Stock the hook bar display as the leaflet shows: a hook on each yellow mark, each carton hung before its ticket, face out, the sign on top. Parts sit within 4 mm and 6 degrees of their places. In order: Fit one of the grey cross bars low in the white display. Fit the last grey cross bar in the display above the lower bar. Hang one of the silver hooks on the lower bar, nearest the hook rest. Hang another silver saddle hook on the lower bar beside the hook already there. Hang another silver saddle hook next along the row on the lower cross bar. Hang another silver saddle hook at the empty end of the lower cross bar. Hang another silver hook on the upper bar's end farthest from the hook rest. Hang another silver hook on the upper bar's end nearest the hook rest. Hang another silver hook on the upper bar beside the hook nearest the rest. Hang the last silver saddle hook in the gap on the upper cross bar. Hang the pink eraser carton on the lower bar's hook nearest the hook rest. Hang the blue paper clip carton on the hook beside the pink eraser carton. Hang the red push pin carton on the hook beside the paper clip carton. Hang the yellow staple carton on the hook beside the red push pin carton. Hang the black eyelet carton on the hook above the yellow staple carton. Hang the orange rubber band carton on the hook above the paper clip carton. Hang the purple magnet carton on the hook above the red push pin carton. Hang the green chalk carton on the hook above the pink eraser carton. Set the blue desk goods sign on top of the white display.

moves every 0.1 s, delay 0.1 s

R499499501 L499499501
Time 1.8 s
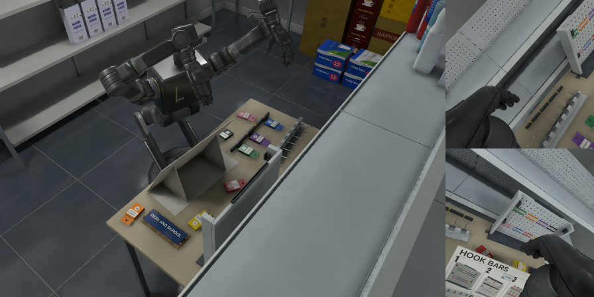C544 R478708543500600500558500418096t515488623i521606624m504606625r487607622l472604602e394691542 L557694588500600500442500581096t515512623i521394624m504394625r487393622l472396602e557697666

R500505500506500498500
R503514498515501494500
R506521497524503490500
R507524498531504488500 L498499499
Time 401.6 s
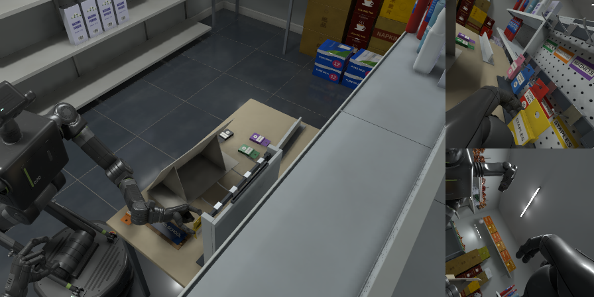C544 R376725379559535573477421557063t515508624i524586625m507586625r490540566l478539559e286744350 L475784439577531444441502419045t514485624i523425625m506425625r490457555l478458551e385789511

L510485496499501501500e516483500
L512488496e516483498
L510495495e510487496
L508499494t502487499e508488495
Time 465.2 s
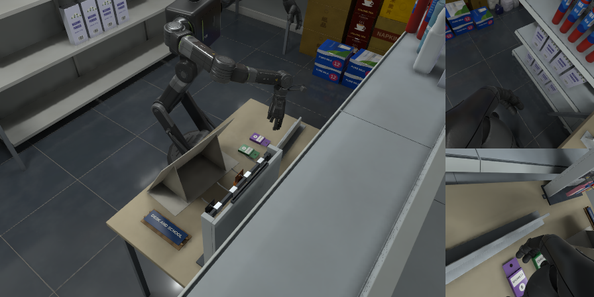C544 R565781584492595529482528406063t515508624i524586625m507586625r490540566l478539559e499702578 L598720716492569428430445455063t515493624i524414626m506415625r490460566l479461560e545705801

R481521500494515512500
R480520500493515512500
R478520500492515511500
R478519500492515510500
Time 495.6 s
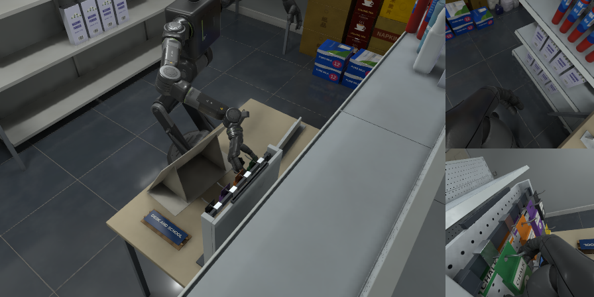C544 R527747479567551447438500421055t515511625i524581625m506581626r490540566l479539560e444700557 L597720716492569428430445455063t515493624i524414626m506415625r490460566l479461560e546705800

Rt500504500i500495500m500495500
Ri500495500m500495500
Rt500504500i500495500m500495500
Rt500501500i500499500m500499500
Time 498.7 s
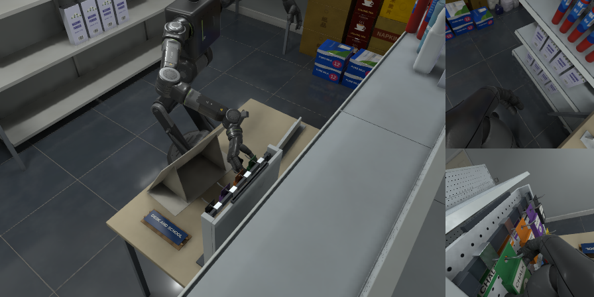C544 R526747478567549444438495422049t515513624i524577625m506577626r490543555l478542551e443703557 L597720716492569428430445455063t515493624i524414626m506415625r490460566l479461560e545705801

Rt500495500i500508500m500508500r500499502l501497503
Rr500498506l500499504
Rr500499504l500499503
Rr500497504l500500506
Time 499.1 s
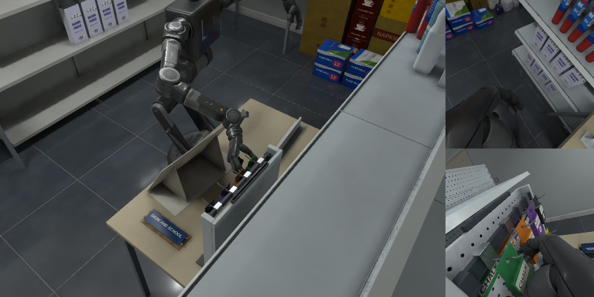C544 R526747478567549444438495422062t514508624i524585625m506585626r490542558l478539553e443703557 L597720716492569428430445455063t515493624i524414626m506415625r490460566l479461560e545705801

Rr500499505
hold
Rr500501503
Rl501500501
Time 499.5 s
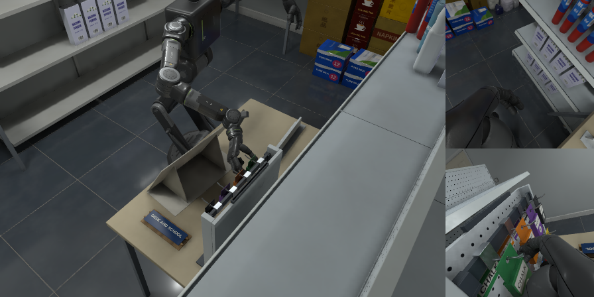C544 R526747478567549444438495422063t515507624i524586625m506585626r490540564l478539559e443703557 L597720716492569428430445455063t515493624i524414626m506415625r490460566l479461560e545705801

Rr500500501
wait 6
R498499501501500500500
R498499502502500500500
R497499503503499500500
R498500503503499500500
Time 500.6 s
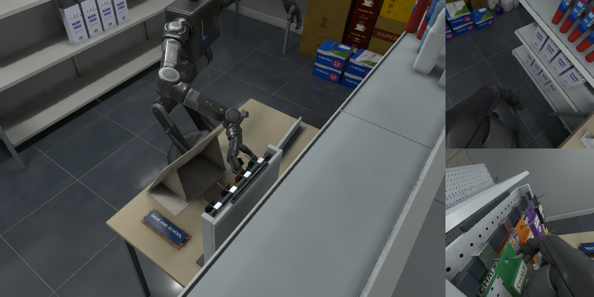C544 R526747478567549444438496422063t515507624i524586625m506585626r490540566l479539560e443703557 L597720716492569428430445455063t515493624i524414626m506415625r490460566l479461560e545705801

R497500503503499500500
R498500503503500500500
R498499502502500500500
hold
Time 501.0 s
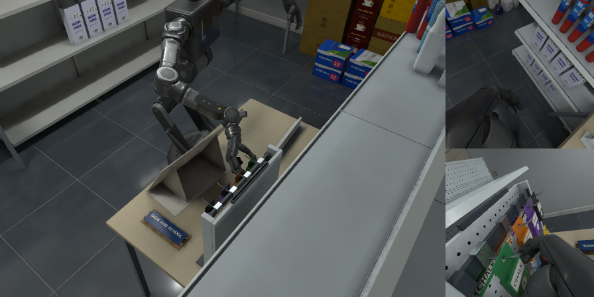C544 R525747479567552447438500421063t515507624i524586625m506585626r490540566l479539560e441702557 L597720716492569428430445455063t515493624i524414626m506415625r490460566l479461560e545705801

hold
hold
Rt500505500i500495500m500495500
hold
Rt500505500i500495500m500495500
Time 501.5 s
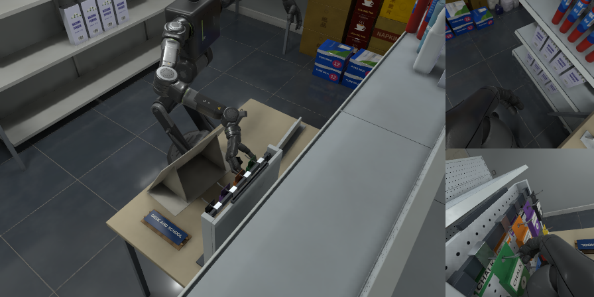C544 R525747480567552448439500421059t515509624i524583625m506583626r490540566l479539560e441702557 L597720716492569428430445455063t515493624i524414626m506415625r490460566l479461560e545705801

Rt500504500i500495500m500495500
Rt500504500i500495500m500494500
Rt500504500i500495500m500494500
Rt500499500i500495500m500494500
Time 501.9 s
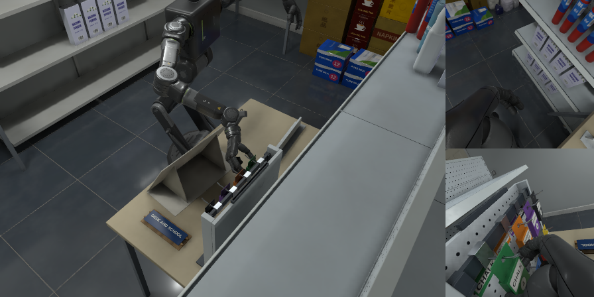C544 R525747480567552448438500421048t515514624i524577625m506577626r490540566l479539560e441702557 L597720716492569428430445455063t515493624i524414626m506415625r490460566l479461560e545705801

Rt500501500i500499500m500499499
Rt500506500i500499500m500498499r500500499l500500499
Rt501512499i500498500m500497499r500500497l500500497
Rt501514498i500496499m500495498
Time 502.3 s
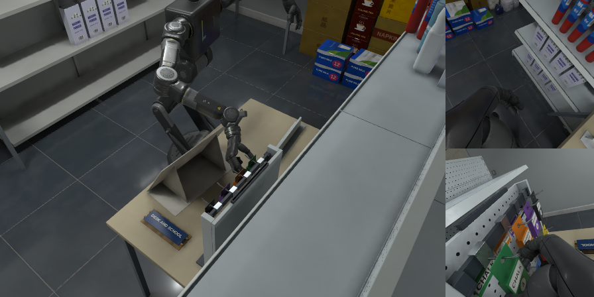C544 R525747480567552448438500421047t515514625i524576626m506575625r490540565l479539559e441702557 L597720716492569428430445455063t515493624i524414626m506415625r490460566l479461560e545705801

Rt501512498i499495499m500494498r500500497
Rt501512498i499493499m500492498r500500497l501501498
Rl501501498
Rr500500497l501501498
Rr500500497l500500498
hold
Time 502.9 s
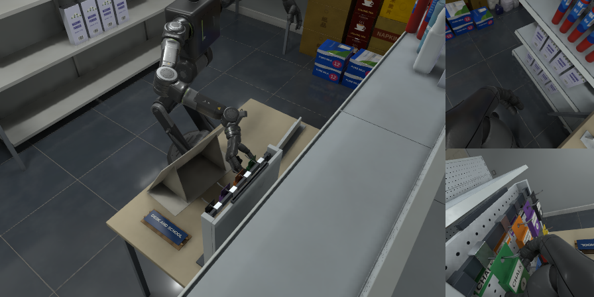C544 R525747480567552448438500421045t515515624i523575625m506575625r490540560l479540555e441702557 L597720716492569428430445455063t515493624i524414626m506415625r490460566l479461560e545705801

Rt500513499r500501497l500500498
R500498500499500500500
R500497500498499499500
R500498500498499499500r499501499l500501499
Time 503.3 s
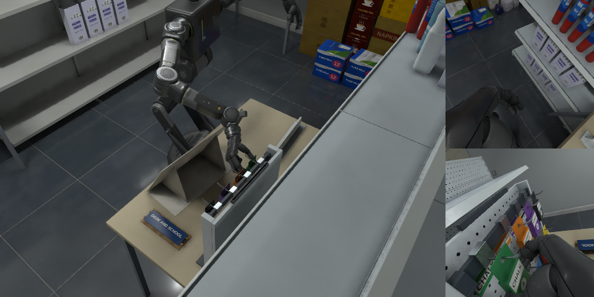C544 R525747479567552447439500421045t515515624i523575625m506575625r491541557l479540552e441702557 L597720716492569428430445455063t515493624i524414626m506415625r490460566l479461560e545705801

R500498500498499499500
R501499499497499499500
Rr500502499l500501499
hold
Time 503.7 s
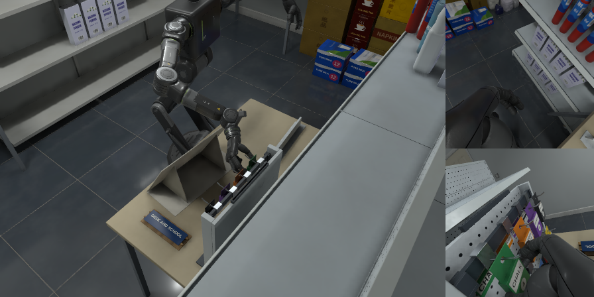C544 R525747479569549447440498420045t515515625i523575625m506575625r490542556l478541552e441702557 L597720716492569428430445455063t515493624i524414626m506415625r490460566l479461560e545705801

hold
R500499500
R500500500
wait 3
Rt501506500i500497500m500497500
Rt499500500i500499500m500499500
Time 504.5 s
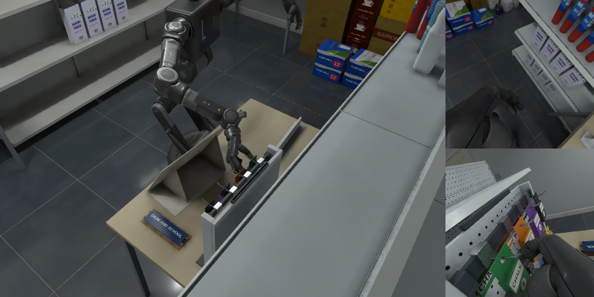C544 R526747479569549447440498420045t515515625i523575625m506575625r490543556l478542551e441703557 L597720716492569428430445455063t515493624i524414626m506415625r490460566l479461560e545705801

Rt500499500i500501500m500501500
Rt500499500i500502500m500502500
Rt500499500i500503500m500503500
Rt500498500i500503500m500503500
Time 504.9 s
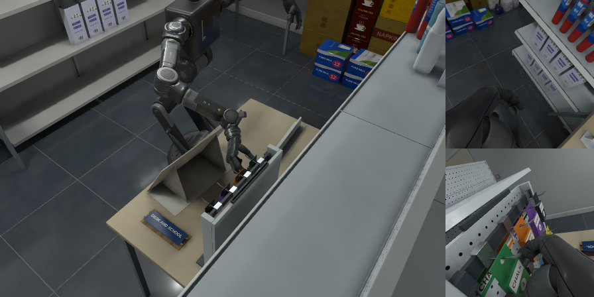C544 R526747479569549447440498420049t514513625i524576626m506576626r490543556l478542551e441703557 L597720716492569428430445455063t515493624i524414626m506415625r490460566l479461560e545705801

Rt501493500i500509500m500509500r500498504l501498502
Rt501495500l500499503
Rr500498507l501498506
Rl500499504
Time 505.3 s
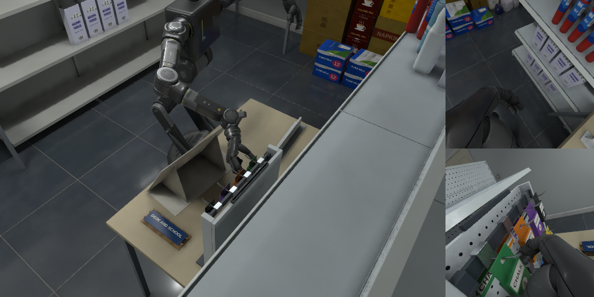C544 R526747479569549447440498420061t515508625i524584626m507584626r490541559l478541553e441703557 L597720716492569428430445455063t515493624i524414626m506415625r490460566l479461560e545705801

hold
Rr500500502l500500502
Rt500501500r500500502
Rr500500502
Rr500500502l500500501
R498498502t500496500i500504500m500504500
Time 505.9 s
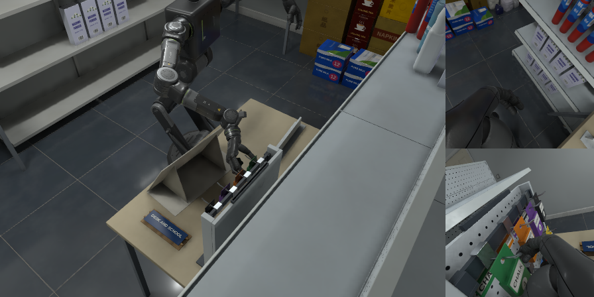C544 R526747479569549447440498420063t515508625i524586626m507586626r490541565l478540558e441703557 L597720716492569428430445455063t515493624i524414626m506415625r490460566l479461560e545705801

R489492508t500495500i500505500m500505500
R480484516499499500500l501499501
R474476522499496503500
R475472524499492506500
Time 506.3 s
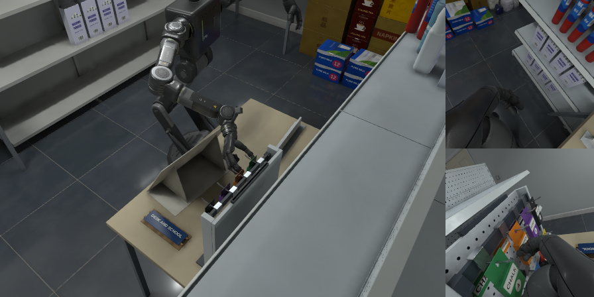C544 R521744483569549447440497420072t515503625i524591626m507591626r490541566l479539559e436701557 L598720715492569428430445455063t515493624i524414626m506415625r490460566l479461560e546705801

R477469525498488510500
R481469525498485512500
R484470524497483513500
R487473523497483513500
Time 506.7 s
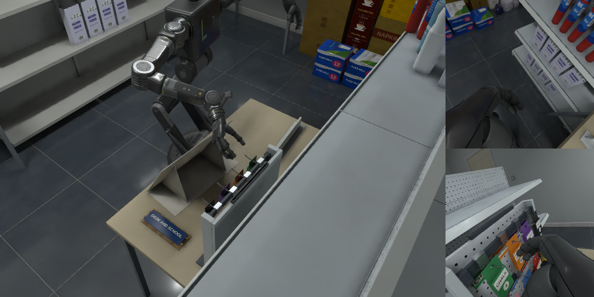C544 R512732493570557457455488411073t515503625i524591626m507591626r490541566l479539560e419696560 L597720716492569428430445455063t515493624i524414626m506415625r490460566l479461560e545705801

R489476522496483513500
R491480521496483513500
R494482519496483512500
R496485519496483512500
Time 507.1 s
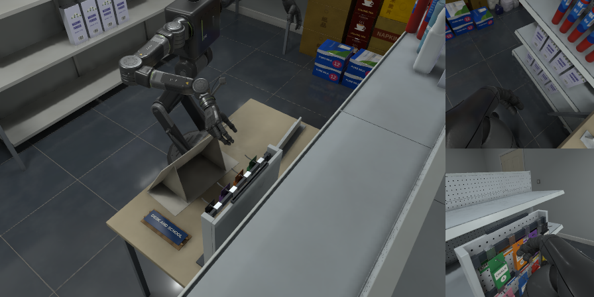C544 R508724502567568470480477405073t515503625i524591626m507591626r490541566l479539560e407694565 L597720716492569428430445455063t515493624i524414626m506415625r490460566l479461560e545705801

R498488518495483512500
R500490517494484512500
R502493516494483512500
R504496516494483512500
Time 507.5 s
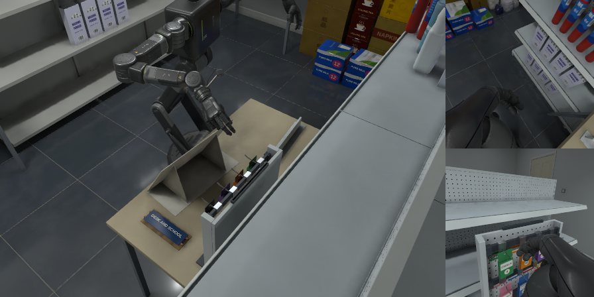C544 R507720509561576479506469405073t515503625i524591626m507591626r490541566l479539560e401693568 L597720716492569428430445455063t515493624i524414626m506415625r490460566l479461560e545705801

R506498515494483511500
R507500515494483511500
R509502514494483510500
R511504513494483510500
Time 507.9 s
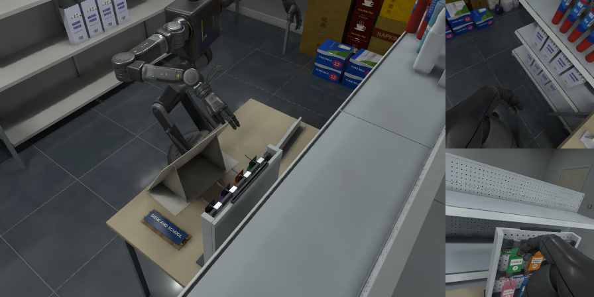C544 R508719515553584486533465412073t515503625i524591626m507591626r490541566l479539560e400692569 L597720716492569428430445455063t515493624i524414626m506415625r490460566l479461560e545705801

R512506513493482510500
R513507513493482510500
R514509514494482509500
R516509514494482509500
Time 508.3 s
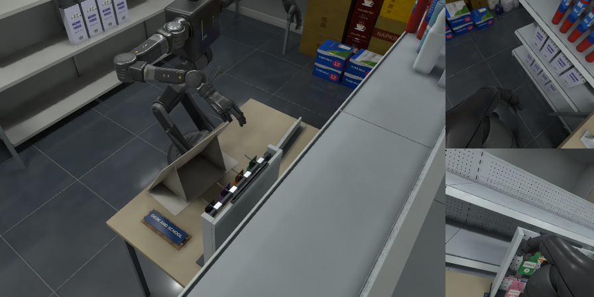C544 R513722521544589490557464427073t515503625i524591626m507591626r490541566l479539560e402692567 L597720716492569428430445455063t515493624i524414626m506415625r490460566l479461560e545705801

R516510514493482508500
R516510514493482508500
R516511516494481508500
R517510517495481508500
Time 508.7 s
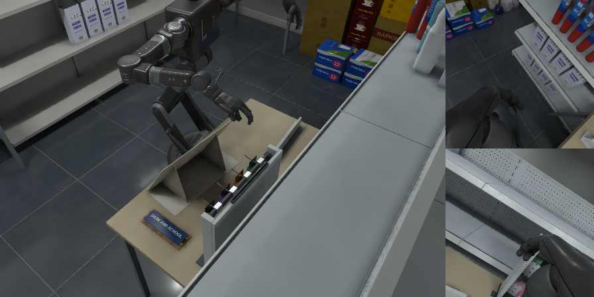C544 R519727527536593492577466447073t515503625i524591626m507591626r490541566l479539560e407693565 L597720716492569428430445455063t515493624i524414626m506415625r490460566l479461560e545705801

R516509518495480507500
R515507519495480507500
R512504521496481507500
R511501523497481507500
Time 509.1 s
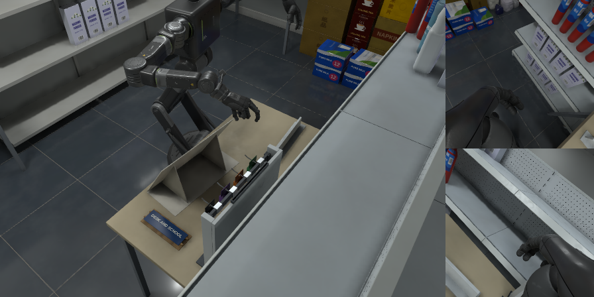C544 R525730534528596494592472472073t515503625i524591626m507591626r490541566l479539560e413694562 L597720716492569428430445455063t515493624i524414626m506415625r490460566l479461560e545705801

R507498522498483506500
R505496519499486504500
R502497512
R501498505500497501500
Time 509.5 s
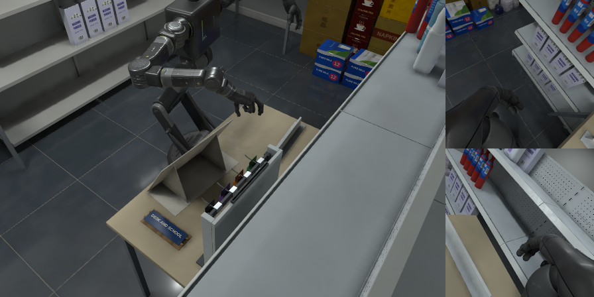C544 R527730542522598497597478493073t515503625i524591626m507591626r490541566l479539560e417695560 L597720716492569428430445455063t515493624i524414626m506415625r490460566l479461560e545705801

hold
hold
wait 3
R500500499
hold
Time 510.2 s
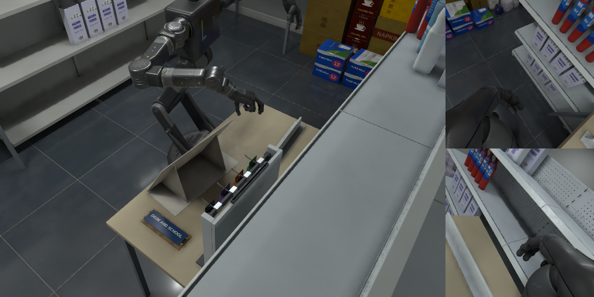C544 R527730543521598498597479494073t515503625i524591626m507591626r490541566l479539560e418695560 L597720716492569428430445455063t515493624i524414626m506415625r490460566l479461560e545705801

hold
hold
B500498500
B500494499
R500499500 B500488497
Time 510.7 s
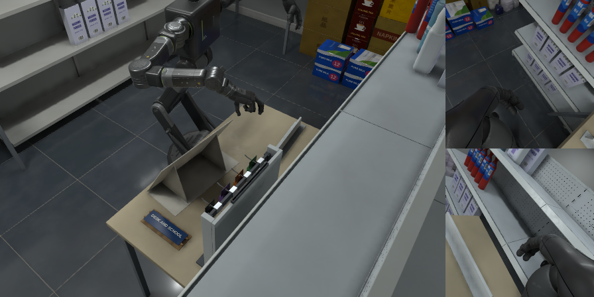C544 R527730542521598497597479494073t515503625i524591626m507591626r490541566l479539560e418695560 L597720716492569428430445455063t515493624i524414626m506415625r490460566l479461560e545705800

B501481496
B501473495
B501467494
B501462492
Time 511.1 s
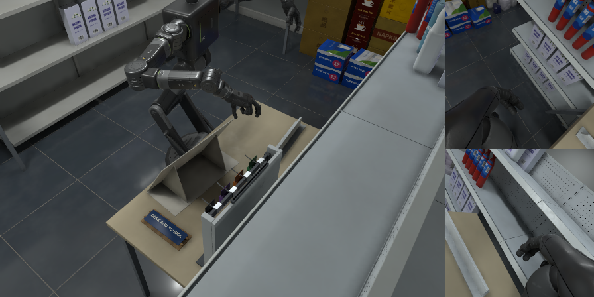C544 R523730535521598497597479493073t515503625i524591626m507591626r490541566l479539560e413695553 L595720708492568428429445456063t515493624i524414626m506415625r490460566l479461560e543705792

B501457491
B501453491
B501447490
B501444489
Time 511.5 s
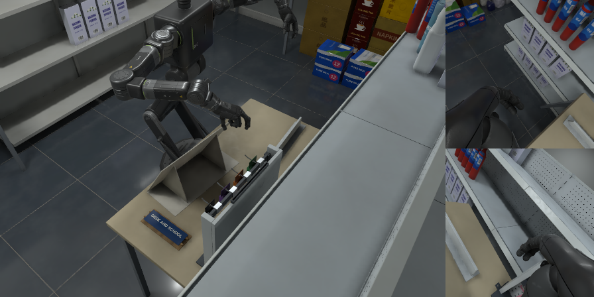C544 R510730517521598497597479490073t515503625i524591626m507591626r490541566l479539560e402695538 L587720688490569428428445458063t515493624i524414626m506415625r490460566l479461560e538705774

B501440488
B501438487
B501437487
B502435487
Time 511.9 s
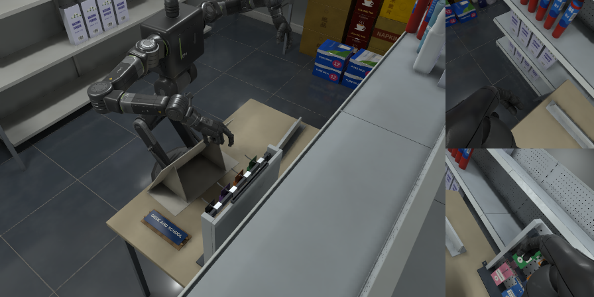C544 R493730492521598496597479487073t515503625i524591626m507591626r490541566l479539560e385695518 L575720660487569428427445460063t515493624i524414626m506415625r490460566l479461560e529705749

B502435488
B501436487
B501437487
B501437487
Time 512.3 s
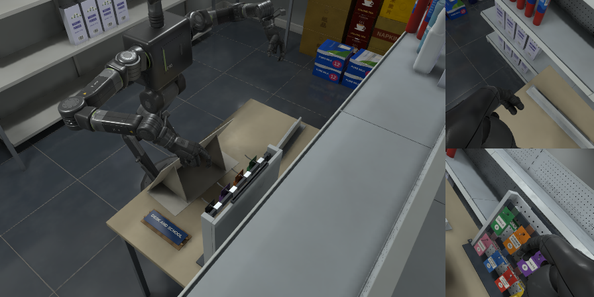C544 R473730466521598495596479483073t515503625i524591626m507591626r490541566l479539560e366695496 L561720630484569429425445463063t515493624i524414626m506415625r490460566l479461560e519705721

B501440488
B501443489
B501446490
B501450490
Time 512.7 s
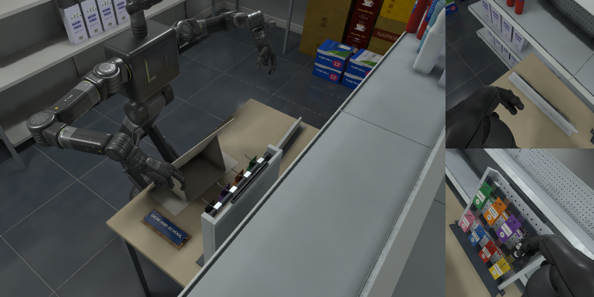C544 R452730442521598495595479479073t515503625i524591626m507591626r490541566l479539560e347695476 L547720603482569430424445466063t515493624i524414626m506415625r490460566l479461560e509705695

B501455491
B501460492
B501465493
B501471494
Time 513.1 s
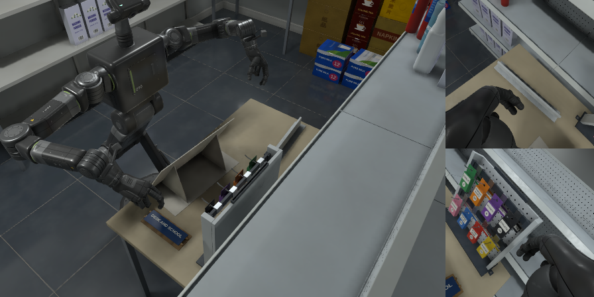C544 R437730425521598494595479477073t515503625i524591626m507591626r490541566l479539560e333695462 L536720583480569430423445468063t515493624i524414626m506415625r490460566l479461560e500705676

B501478496
R501499501 B500485497
B500491498
hold
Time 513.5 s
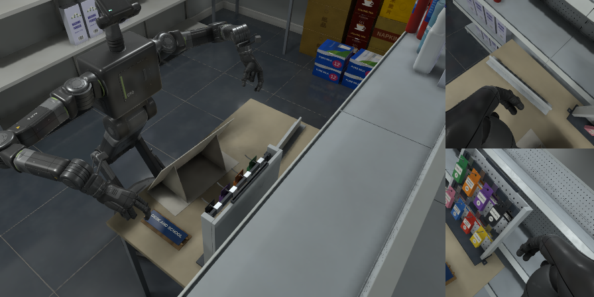C544 R428730416521598494595479475073t515503625i524591626m507591626r490541566l479539560e325695454 L530720573479569431423445469063t515493624i524414626m506415625r490460566l479461560e495705667

hold
hold
hold
hold
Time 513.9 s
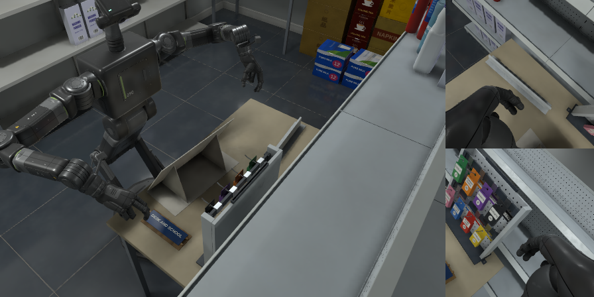C544 R428730416520598493595479475073t515503625i524591626m507591626r490541566l479539560e324695454 L530720573479569431423445469063t515493624i524414626m506415625r490460566l479461560e495705666

R502509504500495501500
R506519509500489502500
R510528515499484504500
R512532517499482504500
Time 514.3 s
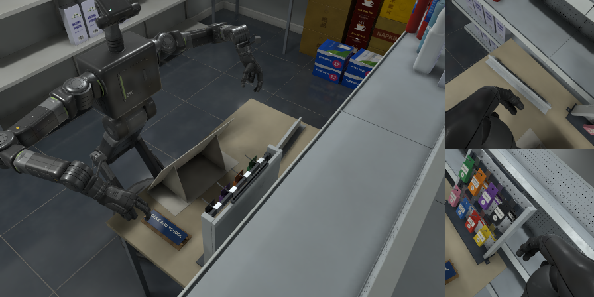C544 R429734417520598495596480482073t515503625i524591626m507591626r490541566l479539560e326696453 L529720572479569431422445469063t515493624i524414626m506415625r490460566l479461560e495705666

R513536519499480504500
R512538518499480504500
R511539519499479504500
R511539519499479503500
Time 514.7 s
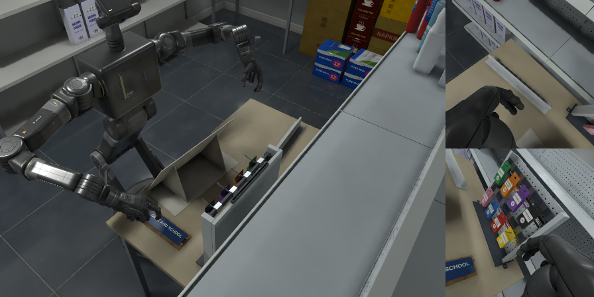C544 R434747424515599498599485508073t515503625i524591626m507591626r490541566l479539560e332699450 L530720572479569431423445469063t515493624i524414626m506415625r490460566l479461560e495705666

R512539520499479503500
R512539520498480503500
R512540520498480503500e526515495
R511540519499480503500e528516496
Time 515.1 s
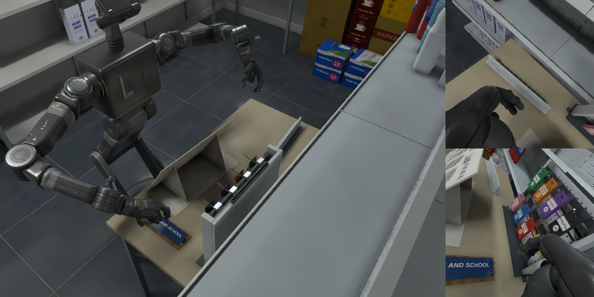C544 R438763432511599500593490535073t515503625i524591626m507591626r490541566l479539560e341706448 L530720572479569431423445469063t515493624i524414626m506415625r490460566l479461560e495705666

R511540519499480503500e531518497
R511541519499480503500e532520499
R512542520499479503500
R512540518500480503500
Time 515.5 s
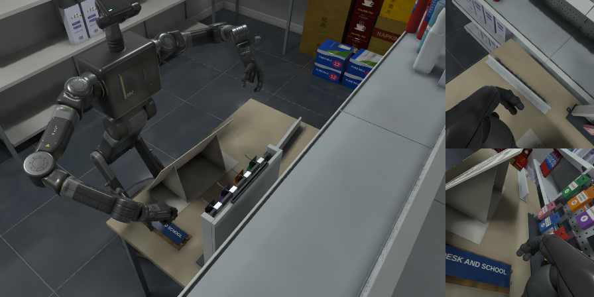C544 R443780439506600501580494560073t515503625i524591626m507591626r490541566l479539560e353712447 L530720572479569431423445469063t515493624i524414626m506415625r490460566l479461560e495705666

R511534516500483503500
R508526512500487503500
R504514507499493502500
R501505503
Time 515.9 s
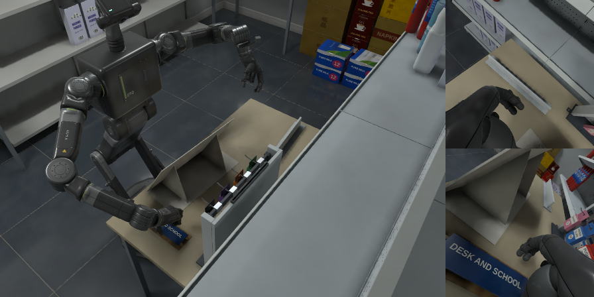C544 R447794446502600502564497577073t515503625i524591626m507591626r490541566l479539560e366721448 L530720572479569431423445469063t515493624i524414626m506415625r490460566l479461560e495705666

hold
hold
hold
R501508498
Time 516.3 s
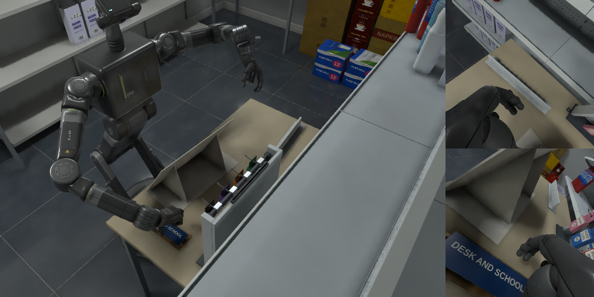C544 R447796447501600501562498578073t515503625i524591626m507591626r490541566l479539560e367721448 L530720572479569431423445469063t515493624i524414626m506415625r490460566l479461560e495705666

R503517497
R503521498
R501518499
R500516500
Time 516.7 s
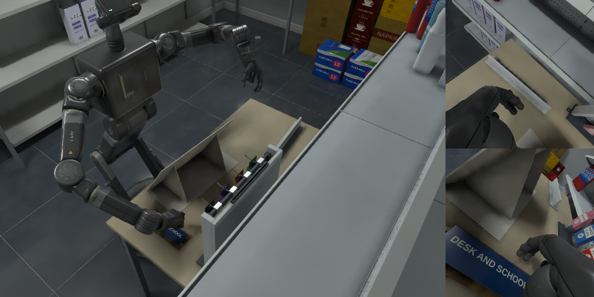C544 R448801446501600501562498578073t515503625i524591626m507591626r490541566l479539560e370724450 L530720572479569431423445469063t515493624i524414626m506415625r490460566l479461560e495705666

R499513500
R499509500
hold
hold
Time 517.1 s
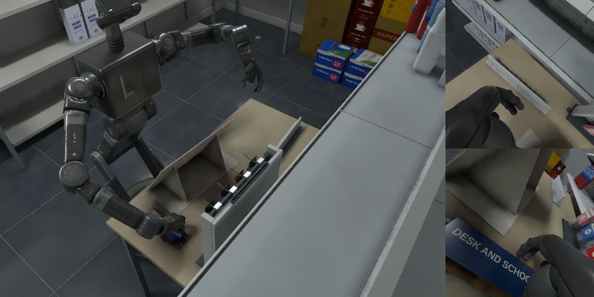C544 R448807446501600501562498578073t515503625i524591626m507591626r490541566l479539560e372727451 L530720572479569431423445469063t515493624i524414626m506415625r490460566l479461560e495705666

hold
Rt500503500i500496500m500495500
hold
Rt500503500i500496500m500495500
Rt500503500i500496500m500495500
